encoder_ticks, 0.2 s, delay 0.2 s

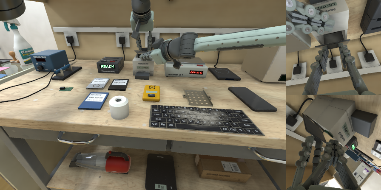R joints 113 26 -114 90 -135 17 -140, 751 67 94, 72 61 -32, -68 56 -47, 0. L joints 121 12 -116 57 -81 62 -135, 809 70 130, 64 0 -77, 0 100 0, 30. Torso joints 161. Camera 156 9 245, 86 9 -51, 10 -99 0
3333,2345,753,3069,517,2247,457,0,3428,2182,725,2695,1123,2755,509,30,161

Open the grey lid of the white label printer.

3332,2337,741,3064,527,2245,454,0,3406,2128,753,2549,1149,2786,418,24,160
